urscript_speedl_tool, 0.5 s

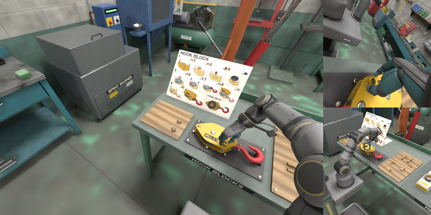R 276 518 319, 0 100 0, -98 0 -22, 16, tips 13 20 105, 13 59 106, 6 37 62. Base. Camera 589, 0 70 72, 100 0 0

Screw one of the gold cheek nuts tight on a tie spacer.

speedl(in_tool([-0.001, -0.001, 0.008, -0.01, 0.01, -0.76]), a=5)
rq_move(204)
set_thumb([0.000, 0.000, 0.000])
set_index([0.000, 0.000, 0.000])
set_middle([0.000, 0.000, 0.000])
set_base([0.000, 0.000, 0.000])
